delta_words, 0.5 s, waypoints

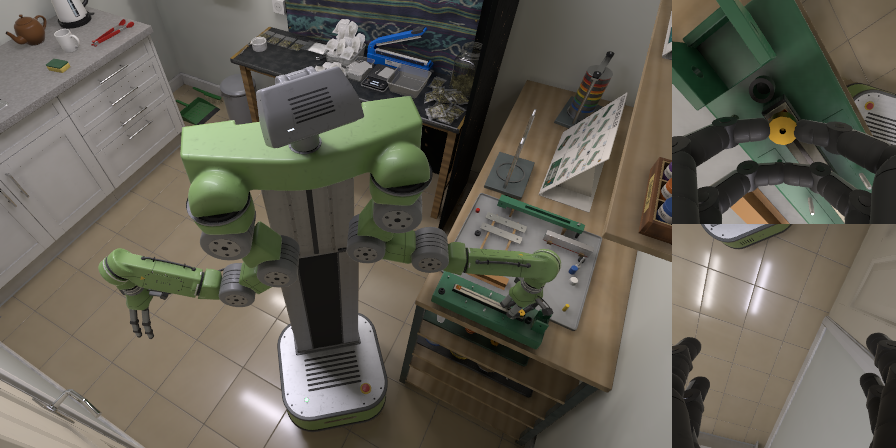R -594 1198 616, 0 100 0, -14 0 -99, 126, tips 18 -74 147, 18 74 147, -18 74 147, -18 -74 147. L 518 1267 639, 0 100 0, -90 0 -43, 15, tips 18 14 131, 18 -17 131, -18 -5 130, -18 5 130. Base. Camera 1341, -3 79 62, 100 4 0

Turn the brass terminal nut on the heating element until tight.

R right 0 tipaway 0r500500500 L right 0 cw 1 open 1t500502500i500499500m500499500r500501500
